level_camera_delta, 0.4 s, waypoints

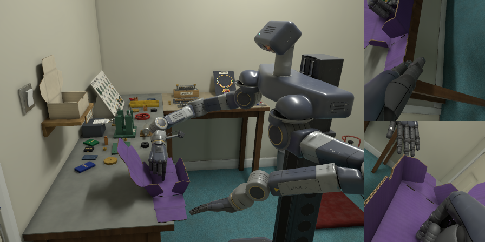R -84 650 1025, 1 97 -25, 7 -25 -96, 0, tips 21 44 80, 17 49 125, 6 44 75, -10 40 66, -23 39 60. L 116 668 738, -17 97 -20, 67 -3 -74, 30, tips 56 -104 74, 27 -144 96, 5 -154 102, -18 -145 97, -40 -123 85. Base. Camera 1466, 0 36 93, 100 0 0

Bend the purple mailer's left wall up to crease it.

R500511499502500500500t500501500i498510503m500500500r500501500l500500500 L477532497501499500499t499500500i500501500m500500500r500500500l500500499 B500500500
